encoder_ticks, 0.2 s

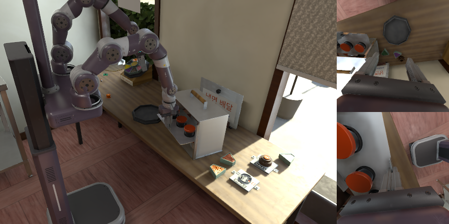R joints 7 45 23 93 -1 18 -90, 458 -240 143, 1 -1 -100, -99 12 -1, 3. L joints -15 8 28 97 -1 33 1, 470 77 362, 24 -6 -97, 26 97 0, 75. Torso joints 829. Base. Camera -185 -1197 946, 47 70 -53, 85 -53 5
2130,2563,2305,3105,2039,2256,1029,3,1872,2142,2362,3148,2041,2423,2061,75,829,0,0,2048

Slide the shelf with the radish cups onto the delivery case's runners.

2130,2567,2302,3095,2039,2252,1029,0,1871,2141,2363,3149,2041,2423,2061,75,829,0,0,2048
